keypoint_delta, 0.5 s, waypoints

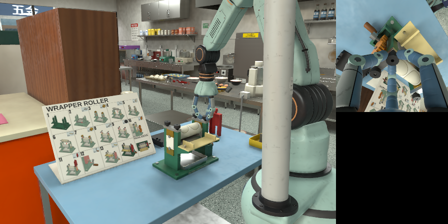R 154 301 1001, 0 100 0, -58 0 -82, 20, tips 0 -17 146, 16 9 146, -15 9 147. Base. Camera 501, 0 27 96, 100 0 0

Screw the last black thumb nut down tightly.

R500500500502499464499500536t500507497i489495495m511494495 B500500500
